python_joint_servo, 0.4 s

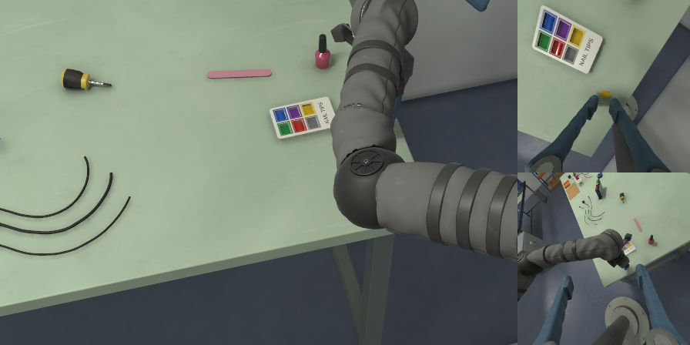R joints 79 51 -49 141 -129 101 37, 420 -93 357, 47 49 -73, 41 -86 -32, 124. L joints 74 9 -90 80 107 -103 -106, 524 -39 32, 0 0 -100, -50 -86 0, 23. Camera 163 835 1177, 34 -49 -80, -86 -51 -6
right.servo_j([1.371, 0.896, -0.850, 2.466, -2.243, 1.755, 0.651])
right.gripper.move(0.124)
left.servo_j([1.300, 0.155, -1.571, 1.403, 1.873, -1.794, -1.850])
left.gripper.move(0.023)

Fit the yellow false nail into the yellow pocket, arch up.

left.servo_j([1.280, 0.114, -1.567, 1.331, 1.849, -1.778, -1.887])
